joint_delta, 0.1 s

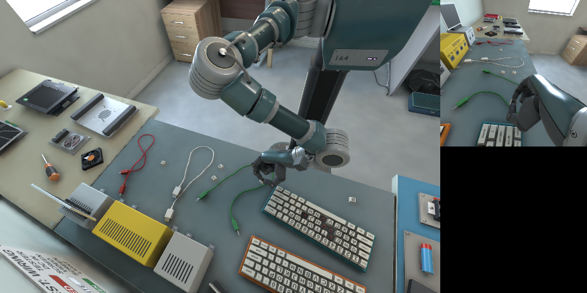R joints 97 30 -124 115 -102 106 40, 441 -200 55, 42 -29 -86, -56 -83 0, 3, tips 17 33 107, 18 58 109, 6 44 71, -10 40 63, -22 39 57. Torso joints 656. Base. Camera 727 -189 629, -55 -23 -80, -24 96 -12

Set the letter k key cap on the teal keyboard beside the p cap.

R520488477549412476417497t500502499i500497499m500500501r500500500l500500500 B500500500
